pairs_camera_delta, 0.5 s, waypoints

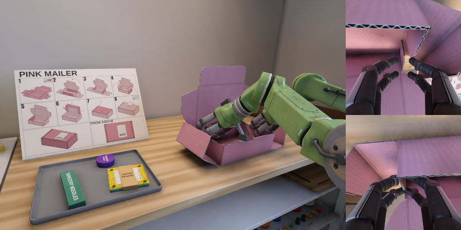R 326 62 842, -31 58 75, -89 10 -45, 0, tips 17 -4 145, 18 9 145, -18 6 146, -18 -3 143. L 114 58 742, -53 49 69, -79 1 -62, 22, tips 18 19 146, 18 -19 146, -18 -18 147, -18 18 146. Base. Camera 353, 3 -96 -29

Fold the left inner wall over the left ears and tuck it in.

R: position x=+2 y=+13 z=+3 rotation rx=-0.8 ry=+0.0 rz=-0.8 thumb thumb_x=+1 thumb_y=+14 thumb_z=-7 index index_x=+0 index_y=-20 index_z=-10 middle middle_x=+0 middle_y=-22 middle_z=-12 ring ring_x=+0 ring_y=+19 ring_z=-9 | L: position x=-7 y=-42 z=-47 rotation rx=-7.4 ry=+12.7 rz=-16.2 grip=+22 thumb thumb_x=+0 thumb_y=+11 thumb_z=+0 index index_x=+0 index_y=-11 index_z=+0 middle middle_x=+0 middle_y=-12 middle_z=+0 ring ring_x=+0 ring_y=+12 ring_z=+0 | base forward=+0 left=+0 turn_left=+0.0
